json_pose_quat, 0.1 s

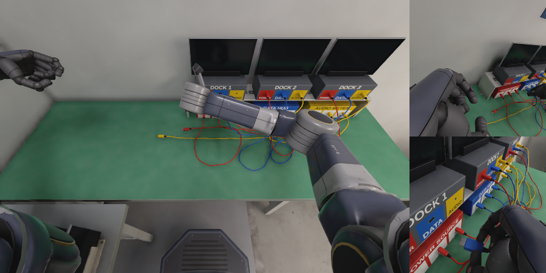R 567 -64 946, 46 8 -88, 21 -98 2, 5, tips 18 32 107, 18 60 109, 6 45 63, -10 43 57, -22 42 51. L 479 386 1140, -16 -82 -56, -98 19 0, 12, tips 18 -28 107, 17 -66 108, 6 -43 74, -10 -40 66, -21 -39 59. Base. Head 0 54. Camera 107 2 1408, 59 0 -81, 0 -100 0
{"right": {"position": [0.567, -0.064, 0.946], "rotation": [0.015, -0.965, -0.105, -0.240], "gripper": 0.005, "thumb": [0.018, 0.032, 0.107], "index": [0.018, 0.060, 0.109], "middle": [0.006, 0.045, 0.063], "ring": [-0.010, 0.043, 0.057], "little": [-0.022, 0.042, 0.051]}, "left": {"position": [0.479, 0.386, 1.140], "rotation": [0.364, 0.563, -0.679, 0.298], "gripper": 0.012, "thumb": [0.018, -0.028, 0.107], "index": [0.017, -0.066, 0.108], "middle": [0.006, -0.043, 0.074], "ring": [-0.010, -0.040, 0.066], "little": [-0.021, -0.039, 0.059]}, "base": [0.000, 0.000, 0.000], "head": [0.002, 0.942]}

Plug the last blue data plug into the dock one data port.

{"right": {"position": [0.588, -0.064, 0.946], "rotation": [0.001, -0.969, -0.054, -0.240], "gripper": 0.000, "thumb": [0.019, 0.037, 0.105], "index": [0.019, 0.055, 0.106], "little": [-0.021, 0.042, 0.052]}, "left": {"position": [0.479, 0.386, 1.139], "index": [0.018, -0.066, 0.108], "middle": [0.006, -0.044, 0.074], "little": [-0.021, -0.040, 0.059]}, "head": [-0.001, 0.940]}
